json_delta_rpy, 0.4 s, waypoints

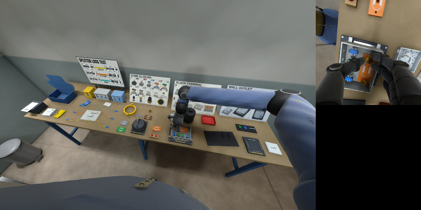R 620 22 70, -1 1 -100, 95 30 0, 17, tips 0 -21 176, 15 19 178, -15 19 178. Base. Camera 133 21 850, 64 22 -74, 32 -95 0

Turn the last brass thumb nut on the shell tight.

{"arm": {"position": {"x": 1.3, "y": -0.4, "z": 9.2}, "rotation": {"roll": -0.5, "pitch": -0.1, "yaw": 6.5}, "grip": 0.03, "thumb": {"thumb_x": 0.0, "thumb_y": 7.2, "thumb_z": 0.0}, "index": {"index_x": 0.0, "index_y": -7.5, "index_z": 0.1}, "middle": {"middle_x": 0.0, "middle_y": -6.2, "middle_z": 0.5}}, "base": {"forward": 0.0, "left": -0.1, "turn_left": 0.0}}
